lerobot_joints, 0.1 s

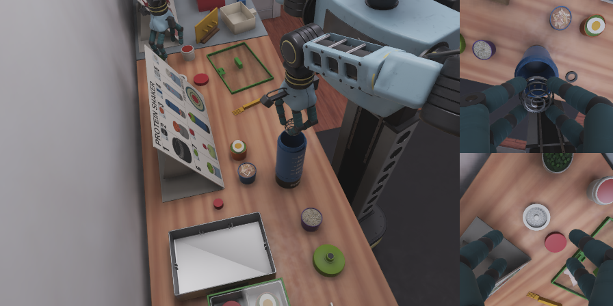R joints 94 95 -92 91 -91 92 -29, 388 -580 169, -1 0 -100, -91 -41 1, 71, tips 19 -44 131, 19 43 131, -19 44 131, -19 -44 131. L joints 130 25 -105 126 -59 72 -5, 312 14 254, 0 0 -100, -11 -99 -1, 21, tips 19 19 131, 19 -18 131, -19 -18 131, -19 19 131. Torso joints 758. Base. Camera 694 421 877, -26 -54 -80, -85 53 -8
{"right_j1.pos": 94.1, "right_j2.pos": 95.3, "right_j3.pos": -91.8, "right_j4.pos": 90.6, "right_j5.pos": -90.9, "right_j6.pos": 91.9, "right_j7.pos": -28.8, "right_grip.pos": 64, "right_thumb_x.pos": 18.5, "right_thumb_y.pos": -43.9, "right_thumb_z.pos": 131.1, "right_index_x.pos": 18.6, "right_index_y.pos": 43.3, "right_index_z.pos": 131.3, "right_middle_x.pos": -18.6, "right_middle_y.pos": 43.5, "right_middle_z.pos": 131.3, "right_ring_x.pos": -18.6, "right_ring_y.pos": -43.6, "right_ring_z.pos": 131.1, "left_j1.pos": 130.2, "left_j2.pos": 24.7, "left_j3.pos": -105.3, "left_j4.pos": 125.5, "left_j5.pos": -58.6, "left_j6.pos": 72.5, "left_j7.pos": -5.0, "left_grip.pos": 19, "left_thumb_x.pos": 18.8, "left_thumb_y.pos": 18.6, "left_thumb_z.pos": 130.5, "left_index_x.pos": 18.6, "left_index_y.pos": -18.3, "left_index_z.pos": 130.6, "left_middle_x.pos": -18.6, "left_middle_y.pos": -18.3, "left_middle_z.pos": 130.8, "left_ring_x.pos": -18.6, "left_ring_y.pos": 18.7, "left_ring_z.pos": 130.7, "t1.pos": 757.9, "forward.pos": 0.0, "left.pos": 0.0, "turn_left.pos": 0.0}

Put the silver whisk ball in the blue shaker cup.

{"right_j1.pos": 87.1, "right_j2.pos": 94.6, "right_j3.pos": -97.5, "right_j4.pos": 89.6, "right_j5.pos": -90.3, "right_j6.pos": 78.8, "right_j7.pos": -31.0, "right_grip.pos": 64, "right_thumb_x.pos": 18.5, "right_thumb_y.pos": -43.9, "right_thumb_z.pos": 131.1, "right_index_x.pos": 18.6, "right_index_y.pos": 43.7, "right_index_z.pos": 131.3, "right_middle_x.pos": -18.6, "right_middle_y.pos": 43.9, "right_middle_z.pos": 131.3, "right_ring_x.pos": -18.6, "right_ring_y.pos": -44.0, "right_ring_z.pos": 131.1, "left_j1.pos": 130.2, "left_j2.pos": 24.6, "left_j3.pos": -105.4, "left_j4.pos": 125.5, "left_j5.pos": -58.6, "left_j6.pos": 72.5, "left_j7.pos": -5.0, "left_grip.pos": 5, "left_thumb_x.pos": 18.6, "left_thumb_y.pos": 15.5, "left_thumb_z.pos": 129.6, "left_index_x.pos": 18.6, "left_index_y.pos": -12.8, "left_index_z.pos": 128.8, "left_middle_x.pos": -18.6, "left_middle_y.pos": -11.9, "left_middle_z.pos": 128.8, "left_ring_x.pos": -18.6, "left_ring_y.pos": 12.8, "left_ring_z.pos": 128.8, "t1.pos": 757.9, "forward.pos": -0.2, "left.pos": 0.0, "turn_left.pos": 0.0}
